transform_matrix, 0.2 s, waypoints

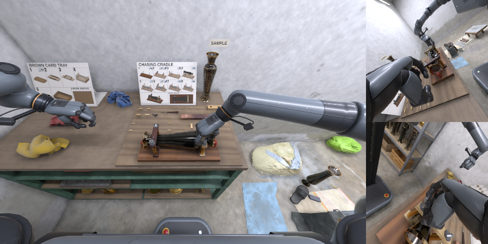R 433 -90 152, 0 7 -100, -29 95 7, 8, tips 17 28 108, 25 60 109, 6 45 64, -14 43 57. L 458 383 225, 3 -25 -97, -16 95 -26, 8, tips 18 -29 107, 25 -64 109, 6 -44 75, -13 -40 67. Base. Head 0 47. Camera 130 0 602, 68 0 -73, 0 -100 0
right matrix: -0.956 -0.294 0.004 0.433 -0.293 0.953 0.074 -0.090 -0.025 0.069 -0.997 0.152; gripper: 0.008; thumb: 0.017 0.028 0.108; index: 0.025 0.060 0.109; middle: 0.006 0.045 0.064; ring: -0.014 0.043 0.057
left matrix: -0.987 -0.156 0.028 0.458 -0.158 0.954 -0.254 0.383 0.013 -0.255 -0.967 0.225; gripper: 0.008; thumb: 0.018 -0.029 0.107; index: 0.025 -0.064 0.109; middle: 0.006 -0.044 0.075; ring: -0.013 -0.040 0.067
base: 0.000 0.000 0.000
head: 0.001 0.821

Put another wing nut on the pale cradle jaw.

right matrix: -0.956 -0.294 0.004 0.434 -0.293 0.953 0.074 -0.090 -0.025 0.069 -0.997 0.165; gripper: 0.010; thumb: 0.017 0.027 0.108; index: 0.025 0.061 0.109; middle: 0.006 0.044 0.064; ring: -0.013 0.043 0.057
left matrix: -0.987 -0.156 0.028 0.457 -0.158 0.954 -0.254 0.383 0.013 -0.255 -0.967 0.225; index: 0.026 -0.064 0.109; ring: -0.013 -0.040 0.066
